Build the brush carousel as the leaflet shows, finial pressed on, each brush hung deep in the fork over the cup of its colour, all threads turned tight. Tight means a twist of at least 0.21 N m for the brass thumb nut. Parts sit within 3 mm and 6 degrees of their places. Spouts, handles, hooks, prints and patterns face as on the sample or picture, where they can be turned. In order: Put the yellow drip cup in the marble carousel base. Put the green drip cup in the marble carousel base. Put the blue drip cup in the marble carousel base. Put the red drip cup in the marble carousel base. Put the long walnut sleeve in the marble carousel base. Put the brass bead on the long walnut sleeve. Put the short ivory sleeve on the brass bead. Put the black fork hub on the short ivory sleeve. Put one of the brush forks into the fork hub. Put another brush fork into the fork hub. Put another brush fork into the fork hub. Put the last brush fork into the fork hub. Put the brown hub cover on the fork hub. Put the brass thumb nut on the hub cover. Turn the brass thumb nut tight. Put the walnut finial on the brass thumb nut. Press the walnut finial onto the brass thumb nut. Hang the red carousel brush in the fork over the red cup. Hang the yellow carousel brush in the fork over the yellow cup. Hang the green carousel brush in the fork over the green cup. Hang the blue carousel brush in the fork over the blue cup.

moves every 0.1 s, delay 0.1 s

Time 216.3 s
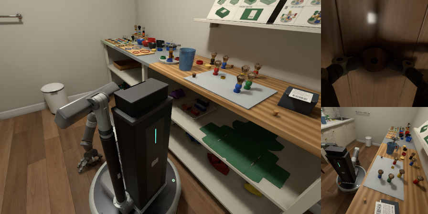C534 R355807464500600500418500442047t500464659i530624657m500534661r470624657e400650460

Rt500500501i500496503m500496500r500496504
Rt500501501i500493506r500493506
Rt500502501i500493506r500493506
Ri500492506r500492506
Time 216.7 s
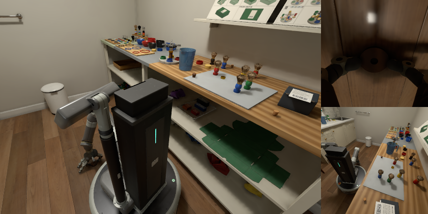C534 R355807464499600500418500442048t500463659i530620661m500534661r470620661e400650460

Ri500492506r500492506
Ri500492506r500492506
R501500499i500492505r500492505
R501497499
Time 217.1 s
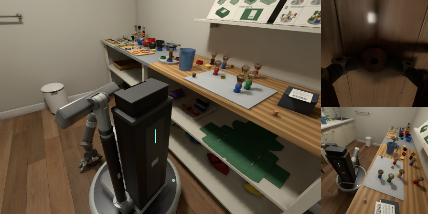C534 R355807464500600500418500442047t500463660i530612668m500534661r470611668e400649460

R501494500t500503498i500495503m500496498r500495503
R500491500i500494503r500494503
R499490500t500503498i500494503r500494503
R500491500
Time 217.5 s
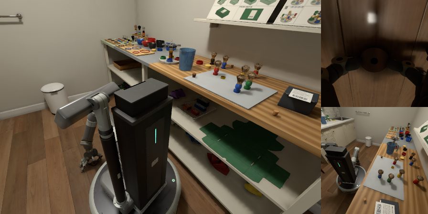C534 R356804464500600500418500442047t500463659i530604672m500534661r470604672e402647460

R500495500i500497502r500497502
Rr500498501
hold
hold
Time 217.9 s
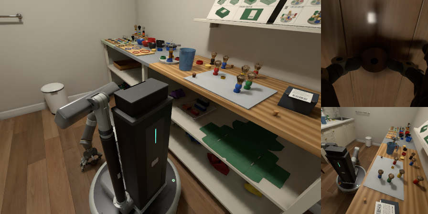C534 R356802464500600500418500442047t500463659i530600674m500534661r470600674e403646459

R500496500
R500492500
R500490500
R500491500
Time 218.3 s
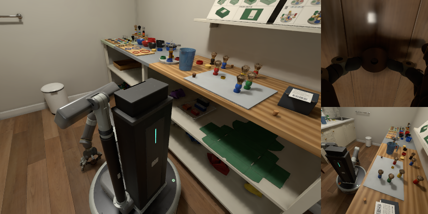C534 R355799464499600500418500442047t500463659i530600674m500534661r470600674e404644459

R500491500
R500491500
R500491500
R500492500
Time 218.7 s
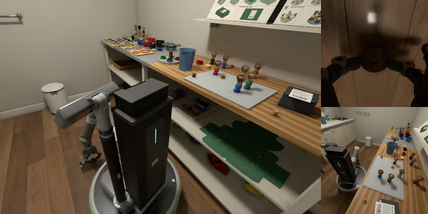C534 R355795464500600500418500442047t500463659i530600674m500534661r470600674e406641458

R500495500
hold
hold
R500495501
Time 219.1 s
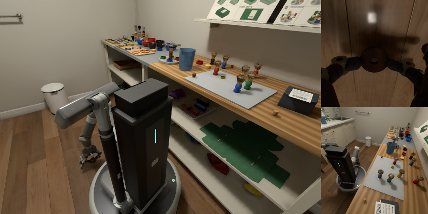C534 R356794464500600500418500442047t500463659i530600674m500534661r470600674e407640458

R500491501
R500488500
R500487499
R500482499
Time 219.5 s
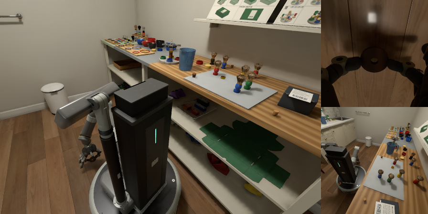C534 R356789464500600500418500442047t500463659i530600674m500534661r470600674e409637457

R501479500
R501477500
R500476499
R500476500
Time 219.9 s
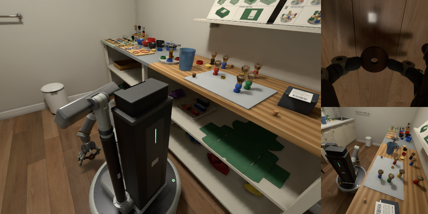C534 R356779464499600500418500442047t500463659i530600674m500534661r470600674e415631454

R500477500
R501476500
R500476500
R500476499
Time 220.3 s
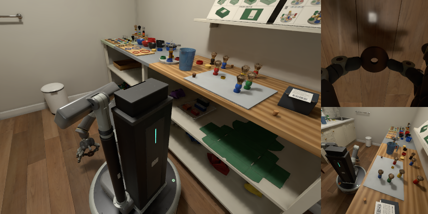C534 R356770464499600500418500442047t500463659i530600674m500534661r470600674e419626452

R500476499
R501476500
R500477500
R501477500e512491494
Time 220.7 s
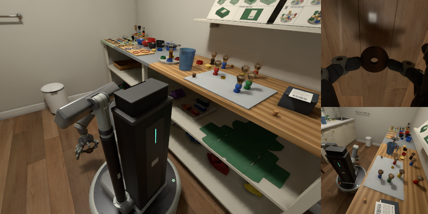C534 R356758463499600500418500442047t500463659i530600674m500534661r470600674e425620447

R501476500
R500476500
R500477499
R500480500
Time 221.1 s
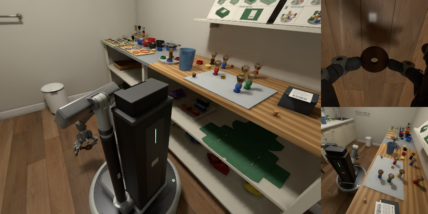C534 R356747463499600500418500442047t500463659i530600674m500534661r470600674e430615443

R500484500
R500492500
hold
hold
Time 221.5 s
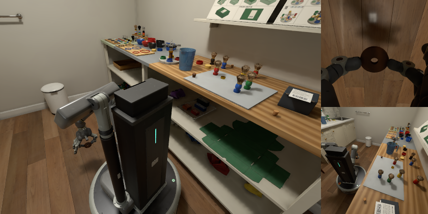C534 R356743463500600500418500442047t500463659i530600674m500534661r470600674e432614441

hold
hold
R500498500
R500495500e500496500
R500492500e500492501
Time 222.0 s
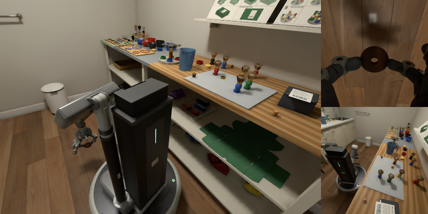C534 R356742463500600500418500442047t500463659i530600674m500534661r470600674e432613441

R500489500e499489501
R500486500e499486501
R500483500e499483501
R500480500e500480500
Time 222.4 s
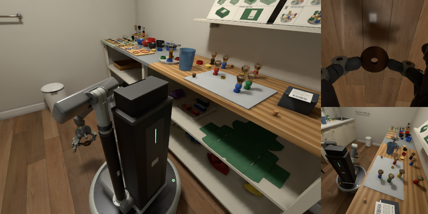C534 R356736463500600500418500442047t500463659i530600674m500534661r470600674e432607441

R500477500e500479499
R500475500e501478498
R501475500e501478498
R500477500e501479499
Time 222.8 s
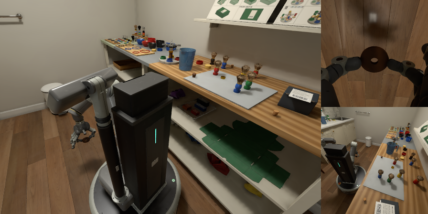C534 R356725463500600500418500442047t500463659i530600674m500534661r470600674e433597440

R500480500e500480500
R500481500e499480501
R500480500e499480501
R500479500e500480500
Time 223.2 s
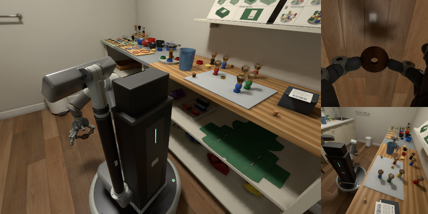C534 R356716463500600500418500442047t500463659i530600674m500534661r470600674e433588440

R500480500e500480500
R500480500e499480500
R500479500e500480500
R500479500e500480500
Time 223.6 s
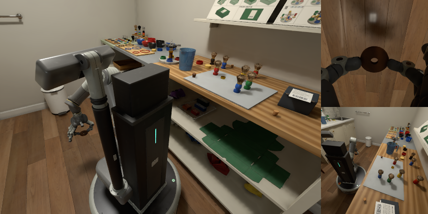C534 R356707463500600500418500442047t500463659i530600674m500534661r470600674e433579440

R500481500e499480501
R500480500e499479500
R501479500e500479500
R500478500e500479500
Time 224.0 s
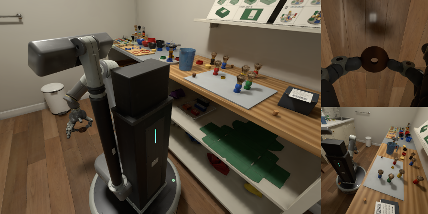C534 R356698463500600500418500442047t500463659i530600674m500534661r470600674e433570440

R500479500e500480501
R500480500e499480501
R500479500e499479500
R500479500e499479500
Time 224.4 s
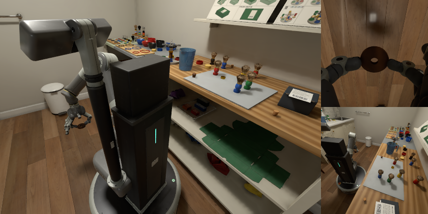C534 R356688463500600500418500442047t500463659i530600674m500534661r470600674e433560440

R500478500e500479500
R500480500e500480501
R500479500e500480500
R500480500e500480500
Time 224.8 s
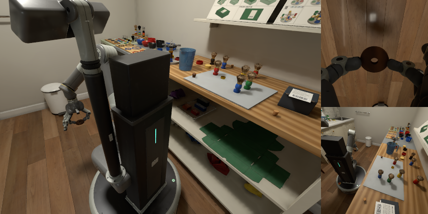C534 R356679463500600500418500442047t500463659i530600674m500534661r470600674e433551440

R500479500e500480500
R500480500e499480500
R500480500e499480500
R500480500e500480500
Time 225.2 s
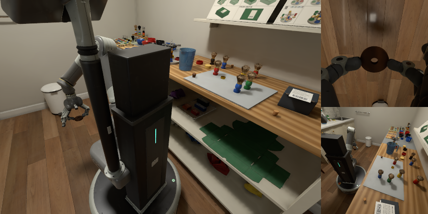C534 R356670463500600500418500442047t500463659i530600674m500534661r470600674e433542440

R501480500e500480500
R501479500e500480500
R500480500e499480501
R500479500e499479500
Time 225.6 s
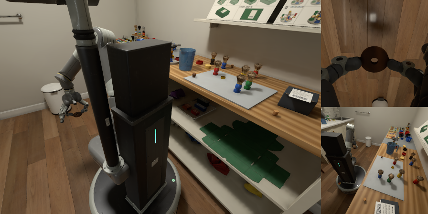C534 R356661463500600500418500442047t500463659i530600674m500534661r470600674e433533440

R500478500e500479500
R500479500e500480500
R500481500e499481501
R500481500e499480501
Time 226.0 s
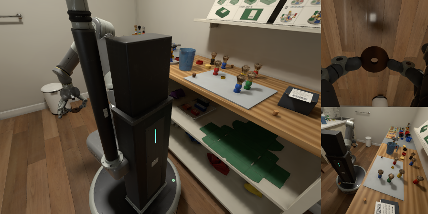C534 R356652463500600500418500442047t500463659i530600674m500534661r470600674e433524440

R500481500e499480501
R500484500e498481502
R500487500e498484502
R500490500e499489501
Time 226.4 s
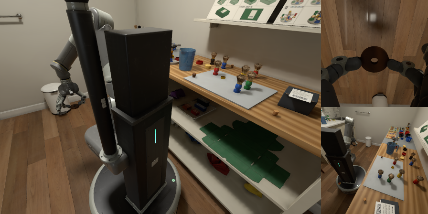C534 R356645463500600500418500442047t500463659i530600674m500534661r470600674e432516441

R500493500e500494500
hold
R500498500
hold
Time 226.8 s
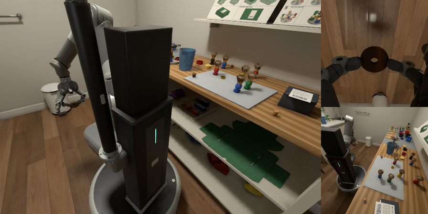C534 R356643463500600500418500442047t500463659i530600674m500534661r470600674e432514441

hold
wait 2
R500497500
R500494500e499494500
R500491500e499490501
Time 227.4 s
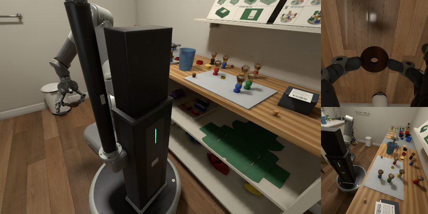C534 R356642463500600500418500442047t500463659i530600674m500534661r470600674e432513441

R500489500e499488501
R500486500e500486501
R500481500e500482500
R500479500e500480500
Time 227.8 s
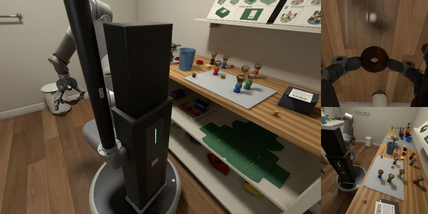C534 R356636463500600500418500442047t500463659i530600674m500534661r470600674e432507441

R500476500e501479499
R500474500e502478497
R500477500e500479498
R500479500e500480500
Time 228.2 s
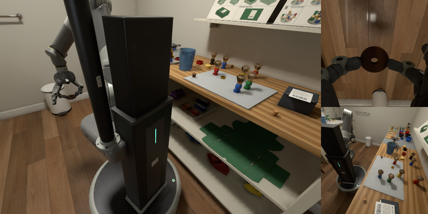C534 R356625463500600500418500442047t500463659i530600674m500534661r470600674e433497440

R500480500e500480501
R501480500e499480501
R501479500e500479500
R500480500e499480500
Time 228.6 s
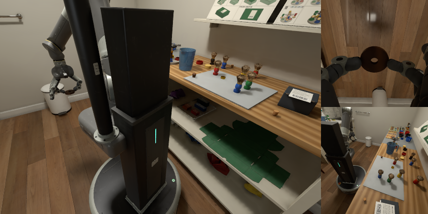C534 R356616463500600500418500442047t500463659i530600674m500534661r470600674e433488440

R500480500e499480500
R500479500e500480500
R500479500e500480500
R500480500e499480501
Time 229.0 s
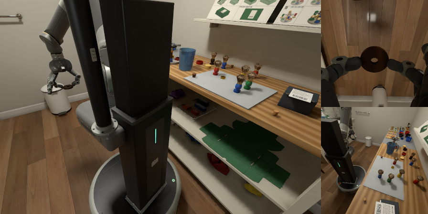C534 R356608463500600500418500442047t500463659i530600674m500534661r470600674e433481440

R500480500e499479501
R500478500e500479500
R500478500e500480500
R500480500e500480500
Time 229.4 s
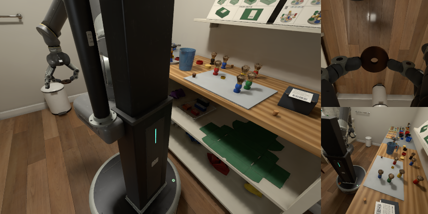C534 R356597463500600500418500442047t500463659i530600674m500534661r470600674e433469440

R500481500e499480500
R500481500e499480500
R500479500e500480500
R500479500e500480500
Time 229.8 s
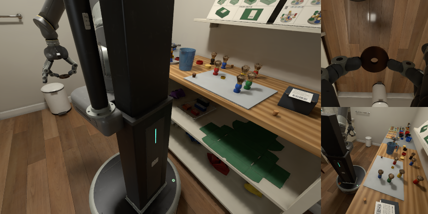C534 R356589463500600500418500442047t500463659i530600674m500534661r470600674e433461440

R500479500e500480500
R500480500e500480501
R501480500e500480500
R501480500e499480500
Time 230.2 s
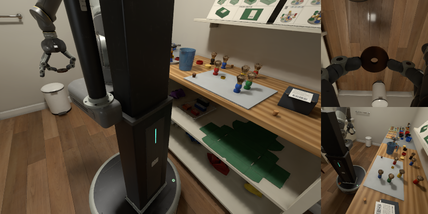C534 R356580463500600500418500442047t500463659i530600674m500534661r470600674e433451440

R500479500e499480500
R500479500e500480500
R500480500e499481500
R500480500e499481500
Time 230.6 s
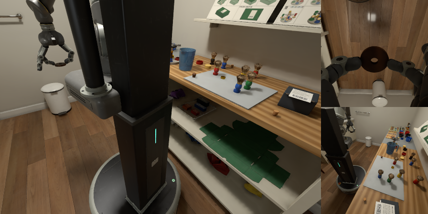C534 R356571463500600500418500442047t500463659i530600674m500534661r470600674e433443440

R500480500e499480500
R500479500e500480500
R500480500e500480501
R500480500e499480501
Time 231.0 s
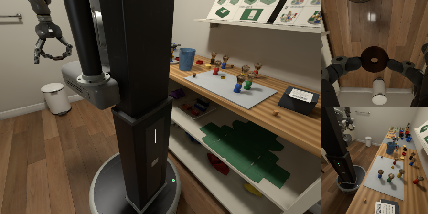C534 R356562463500600500418500442047t500463659i530600674m500534661r470600674e433434440

R500479500e499479500
R500479500e500479500
R500479500e500480500
R500481500e500481500
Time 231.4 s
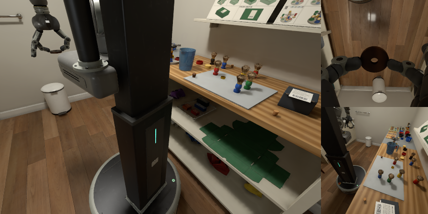C534 R356552463500600500418500442047t500463659i530600674m500534661r470600674e433424440

R500481500e499481501
R500483500e498481502
R501486500e498483503
R501490500e499488502
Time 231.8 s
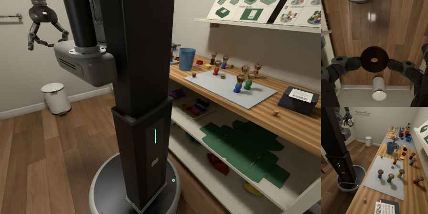C534 R356545463500600500418500442047t500463659i530600674m500534661r470600674e432416441

R500493500e499493500
Re499496500
hold
R500499500
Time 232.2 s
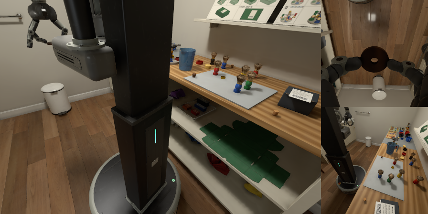C534 R356544463500600500418500442047t500463659i530600674m500534661r470600674e432414441

hold
hold
hold
B500500499
B501500494
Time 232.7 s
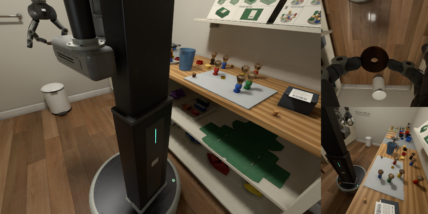C534 R356543463500600500418500442047t500463659i530600674m500534661r470600674e432414441

B501500488
B502500481
B502500476
B503500470
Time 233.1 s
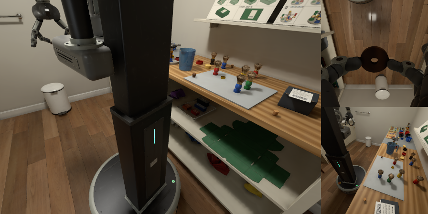C534 R360543469500600500415500447047t500463659i530600674m500534661r470600674e434414444

R501499501 B504500464
B504500458
B505500453
B505500448
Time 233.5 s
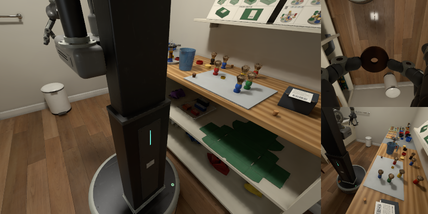C534 R370543484500600500409500458047t500463659i530600674m500534661r470600674e440414449

B506500443
B506500439
B507500435
R501500500500501500500 B507500431
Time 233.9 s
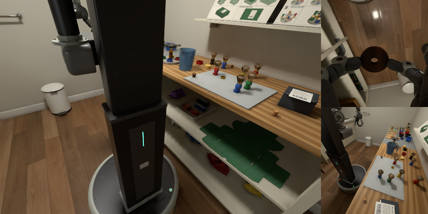C534 R387543503500600500403500475047t500463659i530600674m500534661r470600674e450414455

B507499427
B508499424
B508499422
R500500501 B508499421
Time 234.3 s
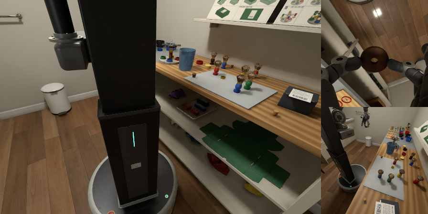C534 R414543521500600500400500499047t500463659i530600674m500534661r470600674e463414460

B508499419
B509499417
B509499416
B508499416
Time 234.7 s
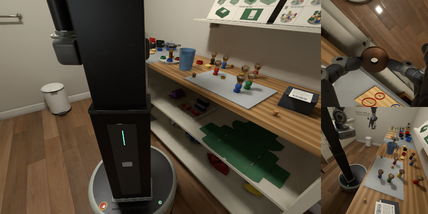C534 R447543534500600500403500524047t500463659i530600674m500534661r470600674e479414462

B508499416
B508499417
B509499418
B508499420
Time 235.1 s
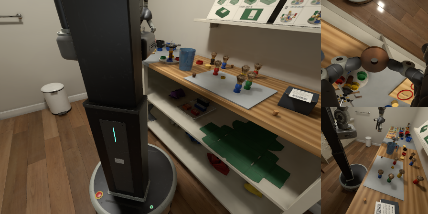C534 R482543537500600500412500548047t500463659i530600674m500534661r470600674e495414460

B508499422
B508499424
B507499427
B507499430
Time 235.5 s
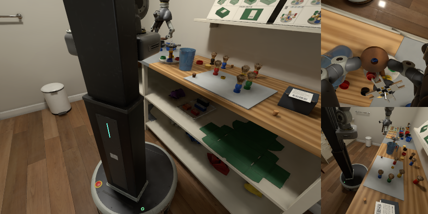C534 R514543533500600500426500567047t500463659i530600674m500534661r470600674e509414454

B507499433
B506499437
B505499442
B505499447
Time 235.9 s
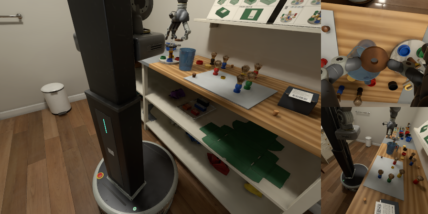C534 R539543523500600500441500581047t500463659i530600674m500534661r470600674e519414447

R499499500 B505499452
B504499457
B504499462
R499500500 B503499468
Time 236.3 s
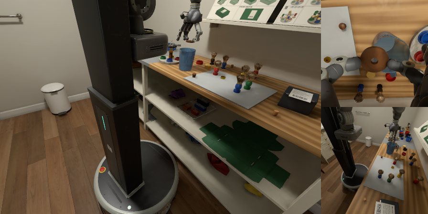C534 R556543514500600500452500588047t500463659i530600674m500534661r470600674e525414441

B502499474
B502499480
B502499485
R499500501500499500500 B501499492
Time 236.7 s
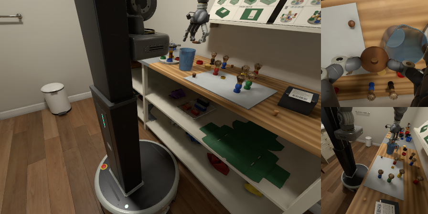C534 R563543509500600500458500591047t500463659i530600674m500534661r470600674e528414438

hold
hold
hold
hold
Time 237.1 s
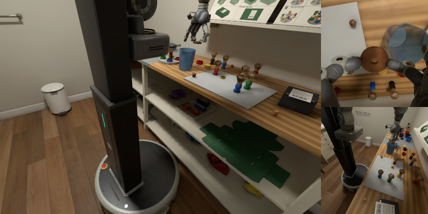C534 R563543509500600500458500591047t500463659i530600674m500534661r470600674e528414438

R494500503 B500500500
R486500508500499500500
R475499514500498500500
R468499518500498500500
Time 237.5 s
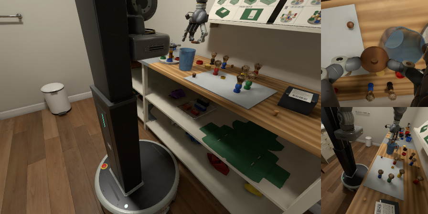C534 R557543512500600500457500590047t500463659i530600674m500534661r470600674e526413440

R464499520500498500500
R463500521500497500500
R465500524500497500500
R467499526500498500500
